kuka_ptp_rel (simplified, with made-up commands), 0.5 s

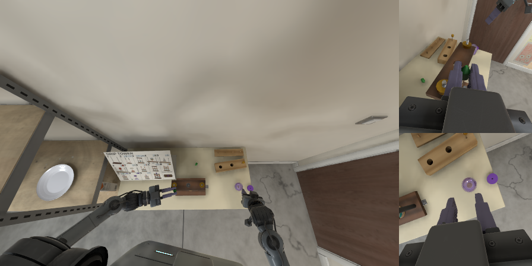R joints -42 22 -11 124 2 -56 23, 267 -250 268, 42 0 -91, 0 -100 0, 33. L joints -41 43 -16 106 -29 26 -1, 199 146 305, 41 -87 -27, -91 -42 0, 15. Torso joints 733. Base. Head 11 66. Camera 218 11 1083, 40 8 -91, 19 -98 0

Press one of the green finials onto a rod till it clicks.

R: PTP_REL {A1 0.01, A2 -0.01, A3 -0.07, A4 -0.03, A5 0.09, A6 0.02, A7 -0.05}
L: PTP_REL {A1 4.39, A2 -2.99, A3 -0.77, A4 -8.98, A5 -0.19, A6 11.97, A7 -0.88}
L: GRIP(0.0)
